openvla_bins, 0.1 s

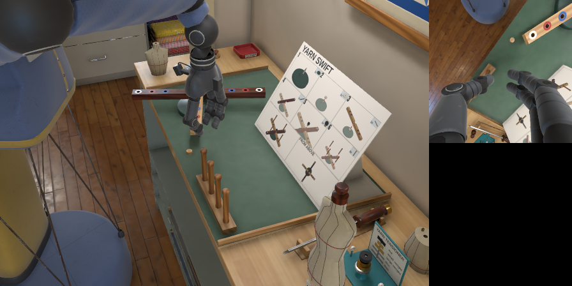R -25 -49 1217, 2 77 64, 59 -52 62, 26, tips 0 -25 177, 15 23 178, -15 23 178. Camera 862, -2 -80 -60

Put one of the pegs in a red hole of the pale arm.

129 135 120 130 127 127 43 128 128 128 128 128 128 128 128 128
